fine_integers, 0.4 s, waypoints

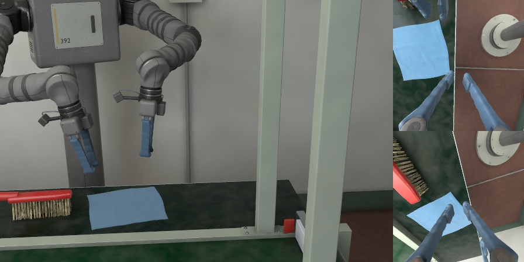R 629 -116 90, 4 22 -97, -87 49 7, 24. L 634 52 108, -3 -11 -99, -87 50 -3, 24. Camera 1919 -401 649, -85 41 -34, 44 90 -1
62879,-11643,8956,-15006,25805,2564,2399,63381,5248,10777,15274,-26482,1260,2399

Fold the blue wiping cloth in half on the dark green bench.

65496,-10012,5101,-18506,22228,2534,2399,67679,2206,4973,19287,-23351,1682,2399
